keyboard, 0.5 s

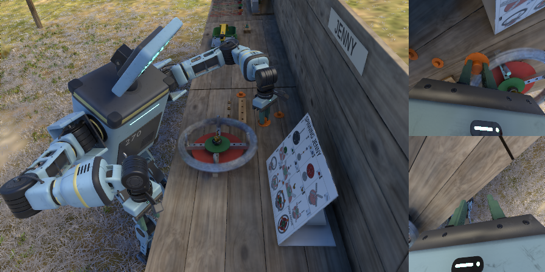R -232 765 564, 0 100 -1, -58 -1 -82, 46. L 199 783 1078, 1 100 0, -71 0 -70, 22. Base. Camera 1811, -5 62 78, 100 8 0

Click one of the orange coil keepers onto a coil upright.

L> a45 r10 s43 e4 x22
